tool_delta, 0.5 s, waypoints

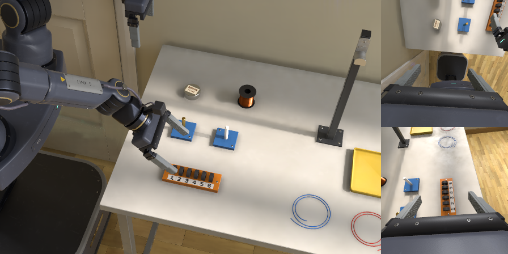R -16 1157 818, 69 71 -16, -23 1 -97, 110. L -107 986 1077, 0 100 0, -24 0 -97, 110. Camera 1268, 1 79 61, 100 -1 0

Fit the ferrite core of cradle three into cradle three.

R504499493500500500501 L500500500500500500500
